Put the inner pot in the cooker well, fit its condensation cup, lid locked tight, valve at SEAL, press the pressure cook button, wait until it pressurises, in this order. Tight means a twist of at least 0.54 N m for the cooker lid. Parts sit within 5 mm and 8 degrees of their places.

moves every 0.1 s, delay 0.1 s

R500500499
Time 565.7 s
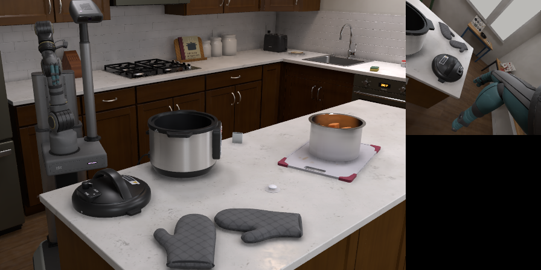C519 R354594678500600500539500408081t513490603i518589604m503590605e324596760

R500497499
R500491499e500491500
R500482499e500482500
R499473499e501474499
R499468499e503473496
R500470499e502474497
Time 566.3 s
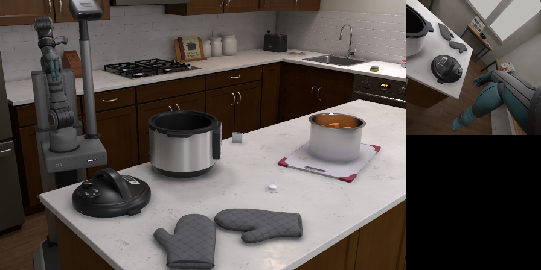C519 R354589678500600500539500408081t513490603i518589604m503590605e325591760

R500472499e501474498
R500474499e500474500
R499476499e499474502
R500483499e496476505
R500491499
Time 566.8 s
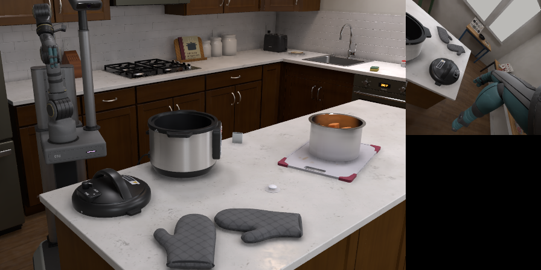C519 R354576678500600500539500408081t513490603i518589604m503590605e325580759

hold
hold
hold
hold
hold
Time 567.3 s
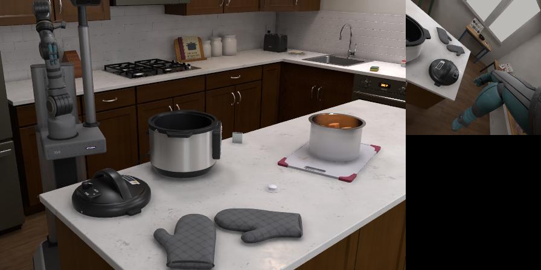C519 R354574678500600500539500408081t513490603i518589604m503590605e324576760

B500502501
B501507502
B502513503
B504520504
B505526506
B505532507
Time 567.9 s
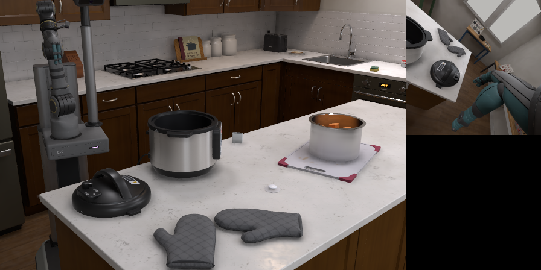C519 R359574680500600500540500408081t513490603i518589604m503590605e329576761

B506537509
B507543510
B508548511
B508553512
B509557513
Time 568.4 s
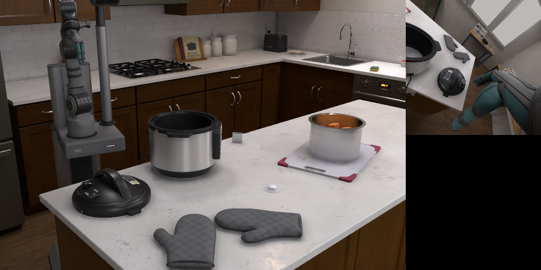C519 R382574685500600500543500410081t513490603i518589604m503590605e349576766

B509562514
B510565515
B511568516
B511571517
B511574517
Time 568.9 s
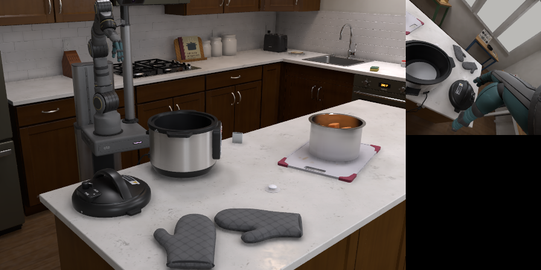C519 R418574697500600500547500412081t513490603i518589604m503590605e380576776

B512576517
B512576517
B512577518
B512577518
B512578518
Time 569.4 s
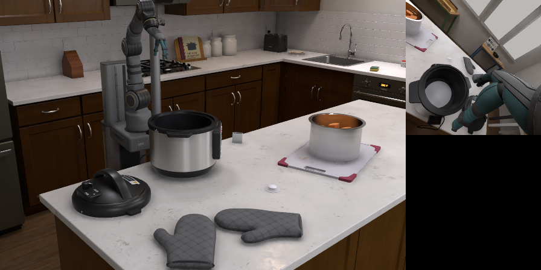C519 R460574713500600500553500415081t513490603i518589604m503590605e418576790

B512577518
B512576517
B511573517
B511571516
B510568516
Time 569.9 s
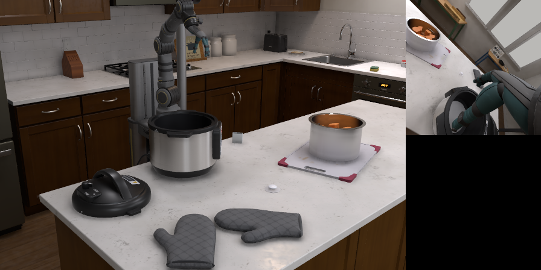C519 R502574732500600500558500419081t513490603i518589604m503590605e455576806

B510566515
B509562515
B509558513
B509553512
B508548511
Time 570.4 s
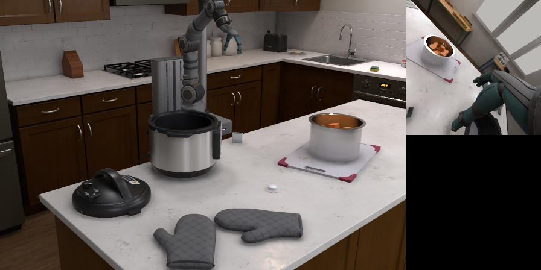C519 R536574751500600500562500422081t513490603i518589604m503590605e485576821

B507543510
B506537509
B505532508
B504526506
B504520504
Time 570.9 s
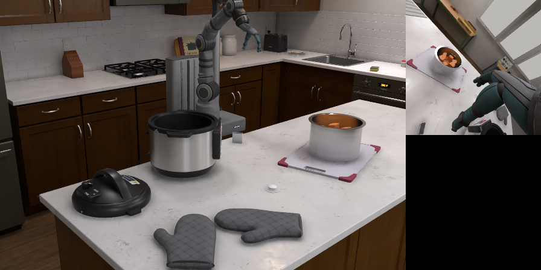C519 R558574763500600500565500424081t513490603i518589604m503590605e505576832

B503514503
B501507502
hold
hold
hold
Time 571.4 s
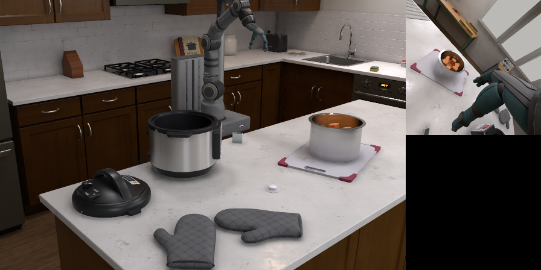C519 R564574767500600500566500425081t513490603i518589604m503590605e510576836

hold
R516513493500498500500t500502501i500498501m500497500
R530527486499497499500t500508501i500492501m500492500
R543538481499496499500t500511501i500489501m500488500
R546540480498496498500t500512500i500488500m500488500
